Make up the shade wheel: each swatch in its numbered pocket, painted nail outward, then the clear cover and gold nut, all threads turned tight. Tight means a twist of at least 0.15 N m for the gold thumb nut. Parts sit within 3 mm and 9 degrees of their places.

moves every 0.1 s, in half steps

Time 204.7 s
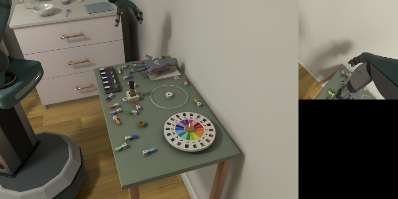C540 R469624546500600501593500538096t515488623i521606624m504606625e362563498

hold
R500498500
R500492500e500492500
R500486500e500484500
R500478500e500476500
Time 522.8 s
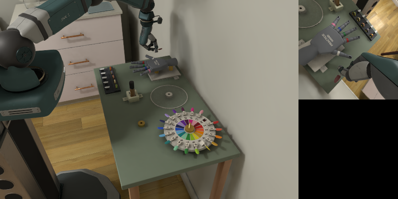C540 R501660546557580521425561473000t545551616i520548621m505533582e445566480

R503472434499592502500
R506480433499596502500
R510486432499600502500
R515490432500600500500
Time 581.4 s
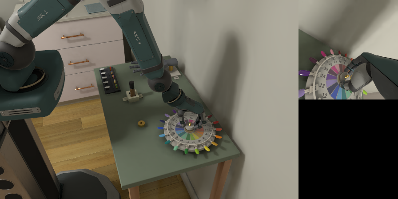C540 R532666412500600500600500497029t515522625i521567626m504566626e464534410

hold
Rt500498500i500506500
Ri500501500m501502500
Ri500499500
hold
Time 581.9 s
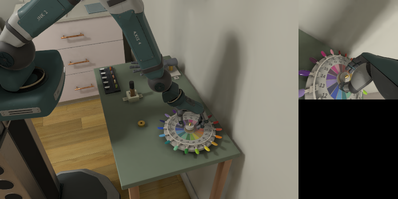C540 R532666412500600500600500497040t515519624i521574625m504574625e464534410

Rm500499500
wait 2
R500498500
R500486500e498486499
R500470500e498470499
R500454500e497456501
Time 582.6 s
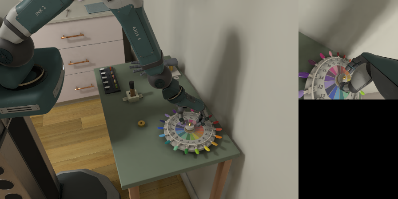C540 R532661412500600500600500497040t515519624i521574625m504574625e464531410

R498446499e494448499
R498448499e496450500
R500454500e498454499
R500460500e502458501
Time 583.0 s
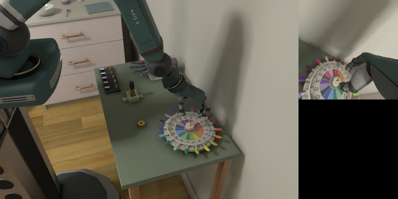C540 R532651412500600500600500497040t515519624i521574625m504574625e463521410

R500458500e502458501
R500456500e500456500
R500460500e502460501
R500472500e507468499
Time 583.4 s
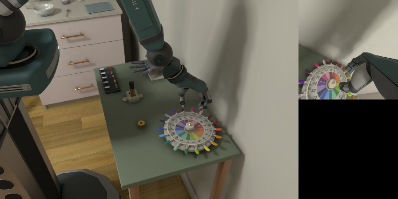C540 R532642412500600500600500497040t515519624i521574625m504574625e463512410

R500486500e507482499
hold
hold
hold
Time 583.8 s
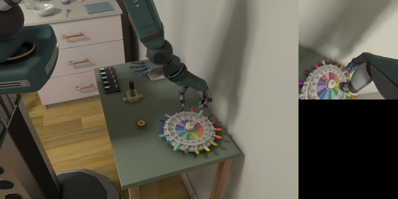C540 R532641412500600500600500497040t515519624i521574625m504574625e464509410

hold
R493502501t501501500
R482506505500498500500t501505499i500497499m500499500
R463510510t500501500i500499500
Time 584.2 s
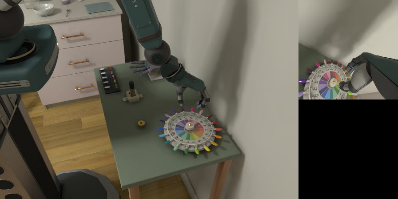C540 R530642413500600500600500497037t515521624i521573625m504573625e464509410

R445516515500496500500
R425524522500496500500
R408530525500494500500
R390538530500492500500
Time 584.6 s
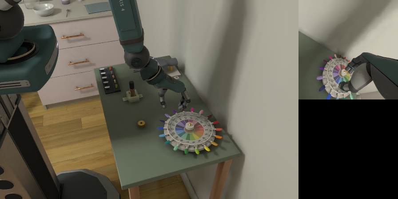C540 R516646416500600500600500500038t515520624i521573625m504573625e463509412

R380544534499490502500
R384552534499490502500
R399558530500490500500
R430566519
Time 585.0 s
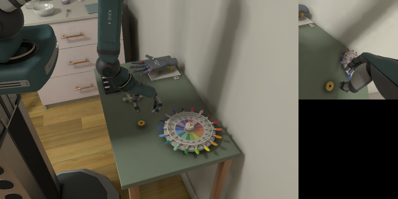C540 R490659423501600500600499508038t515520624i521573625m504573625e469516417

R460568511502496501500
R484556506
R494540504
R499522502
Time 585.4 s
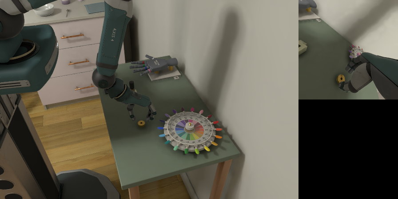C540 R487669425500600500600500509038t515520624i521573625m504573625e476530420

R500510500
hold
hold
R500500500
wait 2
R500504500
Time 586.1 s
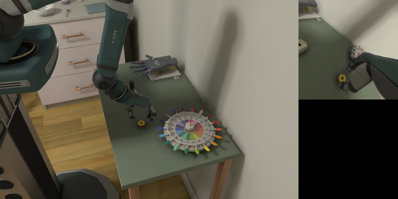C540 R487670425500600500600500509038t515520624i521573625m504573625e477531420

R500510500
R500518500
R500524500
R501522498
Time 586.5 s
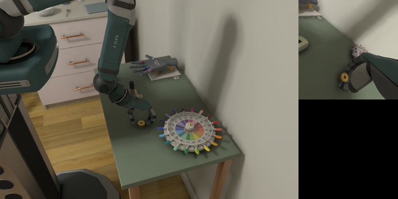C540 R487674425500600500600500509038t515520624i521573625m504573625e478535420

R501516498
R498510499
hold
hold
